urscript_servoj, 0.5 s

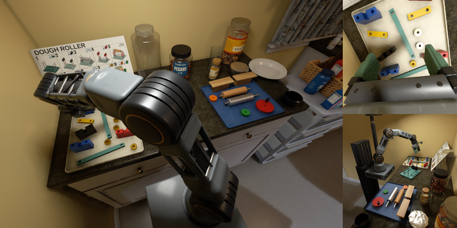R joints -45 23 88 -25 57 66, 476 330 161, 42 -7 -91, -16 -99 1, 94. Torso joints 520. Base. Camera 12 142 602, 59 -20 -78, -32 -95 0
servoj([-0.7929, 0.3975, 1.5397, -0.4292, 0.9904, 1.1506])
rq_move(1)
set_torso([0.520])
set_base([0.000, 0.000, 0.0000])

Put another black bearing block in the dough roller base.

servoj([-0.8352, 0.4845, 1.5671, -0.3766, 0.7680, 0.8654])
rq_move(0)
set_base([0.000, 0.000, -0.0002])
